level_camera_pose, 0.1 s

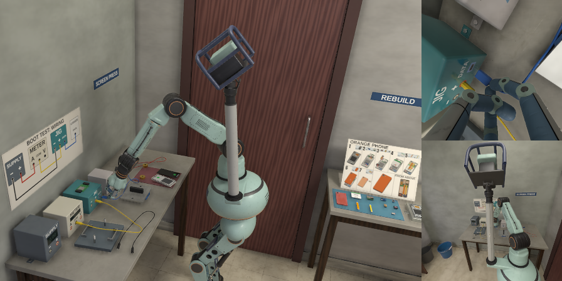R -432 1156 1651, -43 90 5, 88 43 -20, 9, tips 0 25 108, 6 1 144, -6 1 144. Base. Camera 2006, 3 43 90, 100 -8 0
R392789663457590505588543480009t500500500i500500500m500500500 B500500500

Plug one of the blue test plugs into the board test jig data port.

R391789663458590505588543480000t500500501i492498495m508499495
